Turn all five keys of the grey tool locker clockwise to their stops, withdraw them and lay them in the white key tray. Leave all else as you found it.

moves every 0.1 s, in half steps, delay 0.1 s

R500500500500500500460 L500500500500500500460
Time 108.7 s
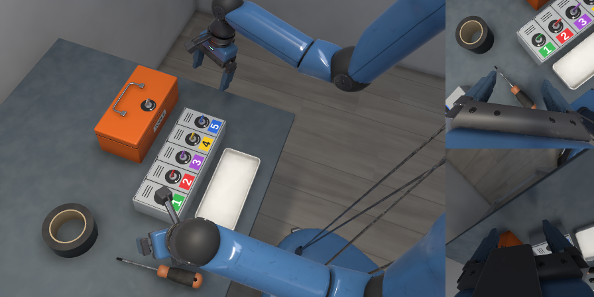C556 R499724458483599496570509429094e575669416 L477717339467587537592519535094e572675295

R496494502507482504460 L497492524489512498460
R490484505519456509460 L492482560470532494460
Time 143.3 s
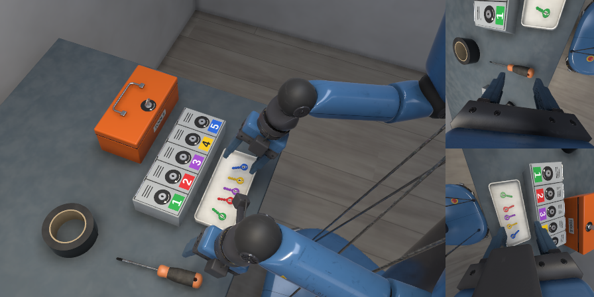C556 R517714384458590493414463536061e619673402 L496715327461591517585542468060e592672286

done
